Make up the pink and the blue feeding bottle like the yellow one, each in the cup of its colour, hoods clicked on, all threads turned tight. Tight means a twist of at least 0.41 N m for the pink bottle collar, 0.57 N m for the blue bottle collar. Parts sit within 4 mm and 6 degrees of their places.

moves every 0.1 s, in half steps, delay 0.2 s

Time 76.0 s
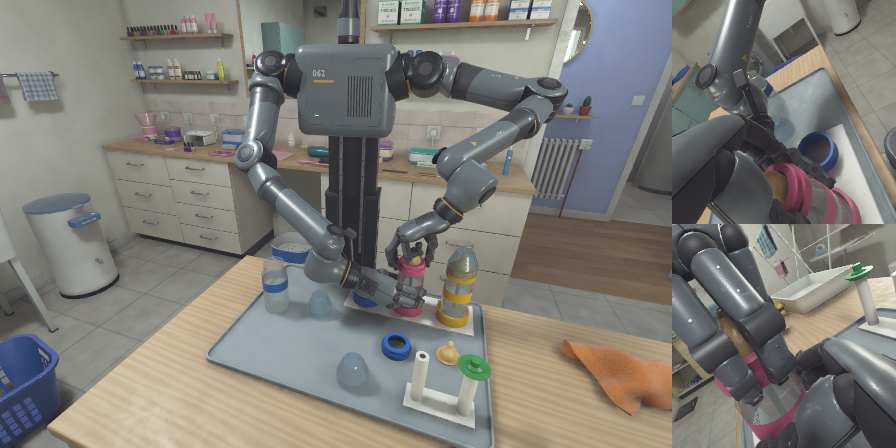C526 R544624405577544547552500415054t519512624i527582624m506582624r486542557e446563464 L544606407501600500600499496052t517488624i526421625m506417625r486458556e626524459

R496498497t500499500i500501500m500502500 Lt499501500i500498500m500498500
R486492492t500499500i500502500m500502500 L499500498t499501500i500498500m500498500
R472484483t500495499i500504500m500504499r500500501 Lt499504499i500495500m500495500r500500501
R458476475t499489499i501510500m500510500r500499505 L500498500t499510499i501489500m500490500r500501505
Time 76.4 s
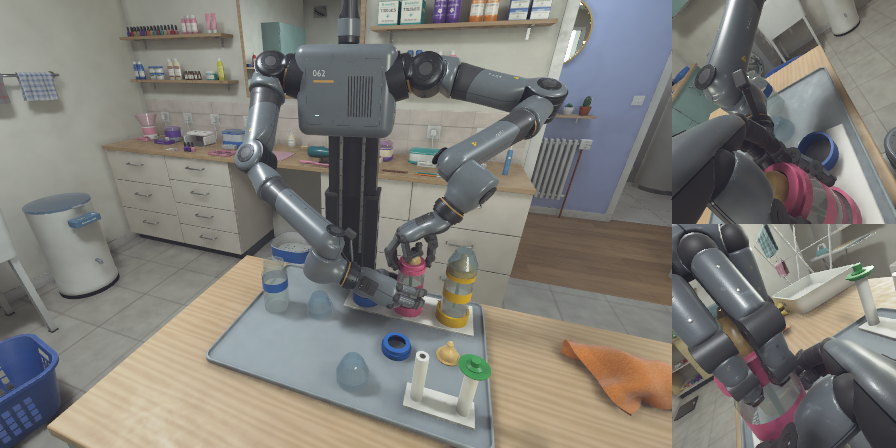C526 R544624405576544547553500415059t519509624i527585624m506585625r486542557e445563464 L544606406501600500600499495058t518491624i527419625m506414625r486458556e626524459

R451470470t498487499i501513500m500514500 L500494500t499513500i501486500m500486500r500503506
R443456477492498511500t498491500i501510500m500510500r500499505 L498480501t499514500i502484500m500484500r500502507
R438442491484498525500t499497500i500503500m500504500r500499505 L498464501500498500500i501491500m500490499r500501505
R428438506479496532500t499500501i500498500m500498500r500499505e385410475 L498444501500496500500t500504500m500497499r500500504
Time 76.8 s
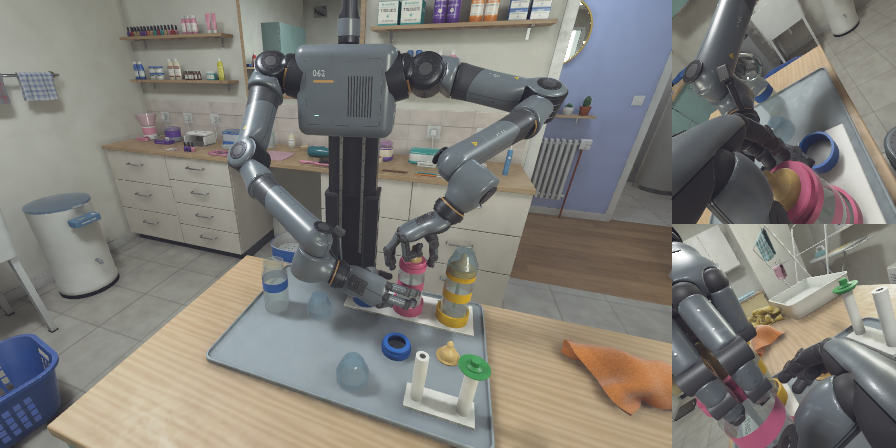C526 R534619399576545547553500415082t518498623i528596625m506596625r487541561e437559462 L544605406501600500600499495081t517502623i528406625m506403625r487460561e626523459

R418446514479496532500 L497432499500496500500m500502500
R413454517478496535500 L483448478500496500500m500503500
R412460520478496535500t500501500 L463478450501494502500
R410466516477496533500 L451510429501494502500r500500501
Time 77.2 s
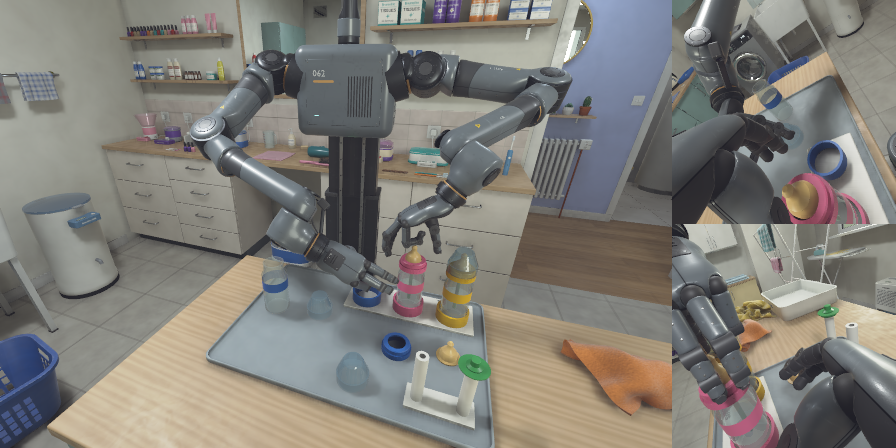C526 R518608400562568540554500416083t517497624i528596625m506596625r487540566e414537458 L543594406501600500600499497093t516508623i528400625m506397624r487460566e627517459

R410470516479496532500 L445532423500494500500
R410472519479496532500 L442542422500494500500
R410476523477496533500 L444542428500494500500
R409480526477496533500 L445546430497494499500e432542449
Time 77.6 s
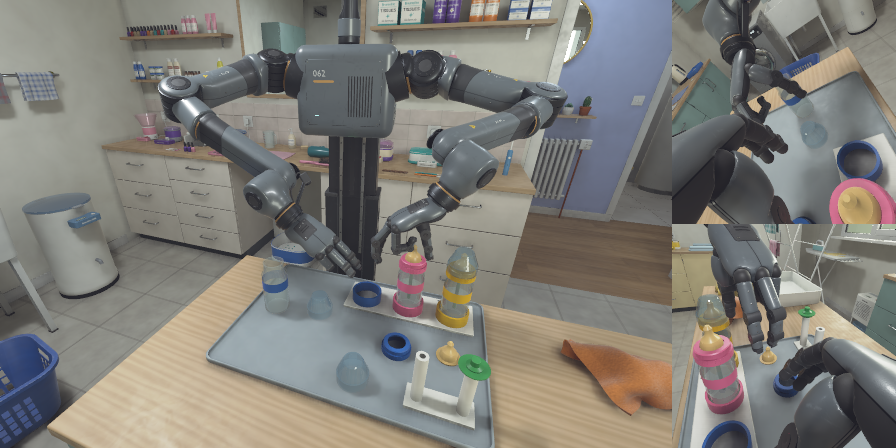C526 R497601403541587528556500417082t517498624i528596625m506596625r487540567e400519464 L533596391500600501600500502092t517508623i528400625m506399624r487460567e617531447

R410482523477496533500 L446548429497494499500
R413488521477496533500 L448550428498494501500
R417496519478496531500 L448552428498494501500
R435506516483496523500 L451550429496494500500
